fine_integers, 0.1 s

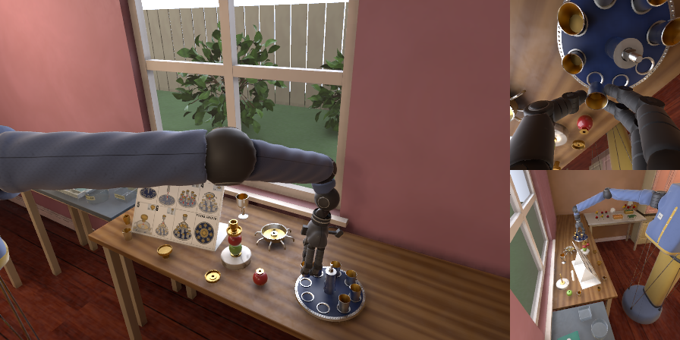R 765 -726 98, -13 16 -98, -85 -53 2, 27, tips 0 -25 176, 15 24 178, -15 25 178. Base. Camera -63 -1069 898, 75 49 -44, 53 -85 -4
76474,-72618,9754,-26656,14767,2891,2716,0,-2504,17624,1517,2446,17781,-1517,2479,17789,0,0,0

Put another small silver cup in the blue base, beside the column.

76591,-72686,8125,-26689,14758,2834,1237,0,-2236,17544,1517,2389,17797,-1517,2201,17706,10,1,6
